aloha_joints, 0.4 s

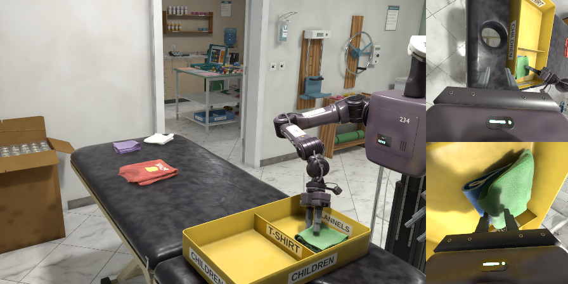R joints 71 35 -83 106 -58 -27 159, 506 4 899, 37 37 -85, 9 90 43, 32. L joints 135 82 -123 103 -68 26 -57, 505 347 1070, 34 -46 -82, -1 -87 48, 32. Torso joints 722. Base. Camera 1392 820 1576, -49 -82 -31, -86 51 2
[2.354, 1.428, -2.152, 1.790, -1.195, 0.455, -1.004, 0.29, 1.244, 0.612, -1.452, 1.858, -1.012, -0.468, 2.772, 0.29, 0.722, 0.000, 0.000, 0.000]

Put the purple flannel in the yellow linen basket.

[2.345, 1.428, -2.142, 1.814, -1.186, 0.431, -0.903, 0.29, 1.249, 0.628, -1.444, 1.882, -1.027, -0.465, 2.787, 0.29, 0.722, 0.000, 0.000, 0.000]
